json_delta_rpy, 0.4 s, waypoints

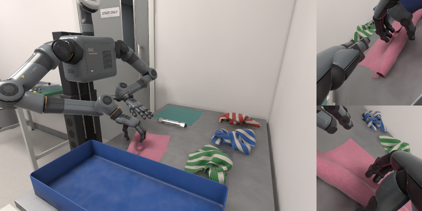R 455 -144 833, 13 5 -99, 93 34 14, 59, tips 16 9 124, 27 85 125, 6 85 125, -16 85 121. L 368 -4 851, 26 -7 -96, -93 25 -27, 28, tips 58 -103 74, 33 -143 96, 6 -153 101, -22 -144 97. Base. Camera 920 -754 1260, -45 83 -32, 88 48 0

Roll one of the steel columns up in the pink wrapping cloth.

{"right": {"position": {"x": -1.1, "y": 0.1, "z": -11.9}, "rotation": {"roll": 0.1, "pitch": 0.0, "yaw": 0.0}, "thumb": {"thumb_x": 0.1, "thumb_y": 0.1, "thumb_z": 0.0}, "index": {"index_x": -0.1, "index_y": -0.4, "index_z": 0.0}, "middle": {"middle_x": 0.0, "middle_y": -0.1, "middle_z": 0.0}, "ring": {"ring_x": 0.1, "ring_y": -0.4, "ring_z": 0.0}}, "left": {"position": {"x": -0.1, "y": 0.0, "z": -0.1}, "thumb": {"thumb_x": -0.2, "thumb_y": -0.1, "thumb_z": 0.0}, "index": {"index_x": 0.2, "index_y": -0.1, "index_z": 0.4}, "middle": {"middle_x": 0.0, "middle_y": -0.5, "middle_z": -0.4}, "ring": {"ring_x": 0.1, "ring_y": 0.5, "ring_z": 0.1}}}
